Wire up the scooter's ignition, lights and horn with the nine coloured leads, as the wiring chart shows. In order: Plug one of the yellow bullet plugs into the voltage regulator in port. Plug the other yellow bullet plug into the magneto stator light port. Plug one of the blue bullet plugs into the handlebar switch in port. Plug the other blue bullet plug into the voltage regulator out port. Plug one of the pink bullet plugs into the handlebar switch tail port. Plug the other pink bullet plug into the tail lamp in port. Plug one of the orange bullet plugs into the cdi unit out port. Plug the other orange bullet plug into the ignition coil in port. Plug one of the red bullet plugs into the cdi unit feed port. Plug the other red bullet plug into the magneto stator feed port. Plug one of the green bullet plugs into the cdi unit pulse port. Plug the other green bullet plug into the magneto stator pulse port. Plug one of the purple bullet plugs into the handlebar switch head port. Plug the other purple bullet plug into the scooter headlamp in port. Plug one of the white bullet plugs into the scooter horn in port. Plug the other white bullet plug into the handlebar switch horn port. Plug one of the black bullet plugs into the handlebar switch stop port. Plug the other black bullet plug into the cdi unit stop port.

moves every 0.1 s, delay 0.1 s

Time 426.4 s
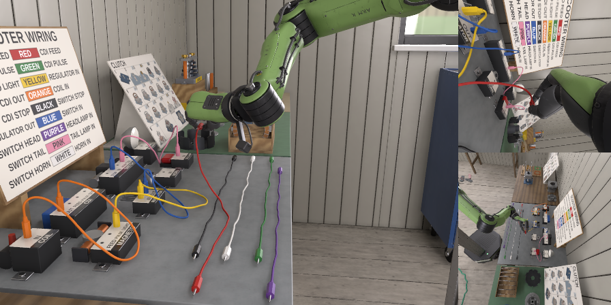C517 R480555489484555582408463507001t514535624i516558626m507545565r490542557e537500507

R471491478483500509500t501513496i501488496m500500499
R472493479483500509500t502514495i502486495m500500499
R474494480483500508500t502515495i503485494
R475495480483500508500
R476496480483500508500m500500499r500500499
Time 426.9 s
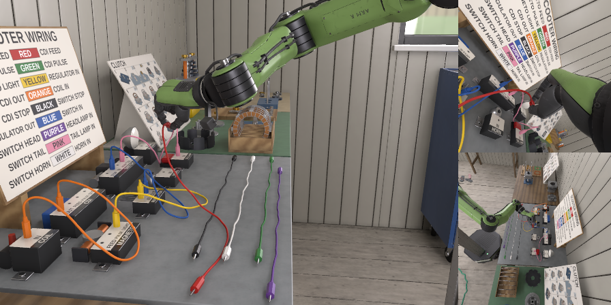C517 R464551477475575562414453522000t513536624i517557626m507545563r490543556e536507502

R477496481483501507500
R477497481483501507500
R478499481482502506500
R479500481482502506500
R480501481482502506500
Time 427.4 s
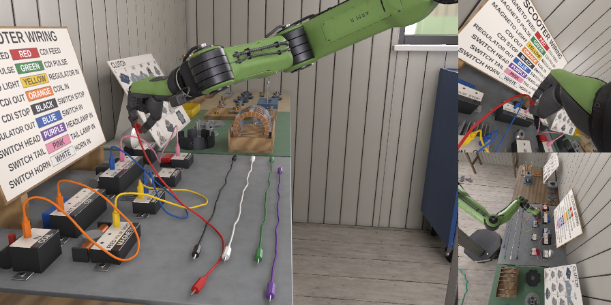C517 R451550465467587536421453539000t513536624i517557626m507545563r490543555e535514496

R481502481483503505500
R482504481483504504500
R483505480482504504500t504515495i501486495
R483506480482505504500
R483507481483505503500
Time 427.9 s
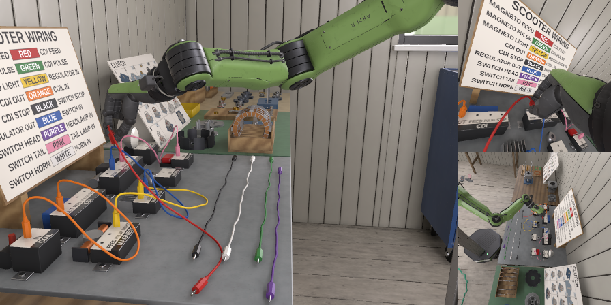C517 R441552453461592509428463558000t513536624i517557626m507545563r490543555e533522485

R484507481483506503500
R484508480483506503500
R484508479483507502500
R484509480483507501500
R486510481484506501500
